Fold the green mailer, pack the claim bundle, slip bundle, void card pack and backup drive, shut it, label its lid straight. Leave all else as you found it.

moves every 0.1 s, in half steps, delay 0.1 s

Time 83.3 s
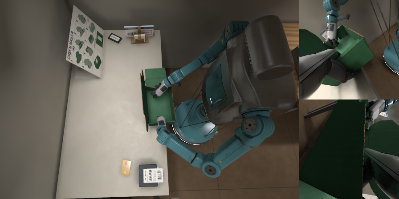C571 R513795367444578528453499412012t514526606i523559607m506547567e607757419 L527800309500600499513500401006t515462623i521443624m504439623e585739246

R502428500t502497500i496505500m500498504 Li499505499
R518436486490498492500m500499504 Lt502488496
R541446465477496479500t501502500i498500500
R559458450467494471500t500503500i498500500
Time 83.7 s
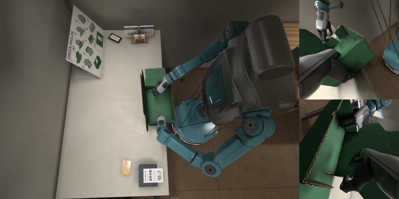C571 R517780365447582523454496411020t517521607i519567608m506544573e605757420 L527800309500600500513500401006t515463623i521444623m504440623e585739246

R568466444461492467500t500504500
R572474440459494467500t500504500e512502504
R572480438457496469500e520500507
R574496434457500479500e554504495
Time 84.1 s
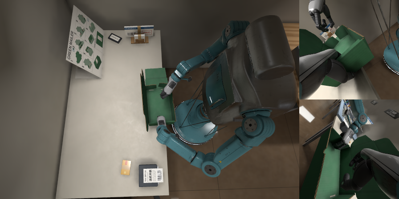C571 R533774352467594496455481413015t517525607i517567608m506544574e608757419 L527800309500600500513500401006t515463623i521444623m504440623e585739246

R574516430458508491500e582502494
R574534426460516501500e594496494
R570542426462520505500e598490491
R560548436468516505500
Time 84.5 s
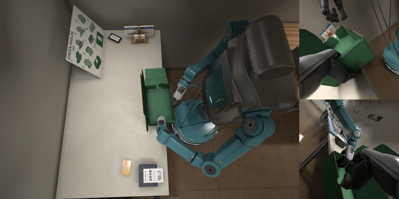C571 R549777336470591470448458426015t517526607i517567608m506544574e627757417 L527800309500600500513500401006t515464623i521444623m504440623e585739246

R541556447478510505500
R517560462488506504500
R497556476
R484538488
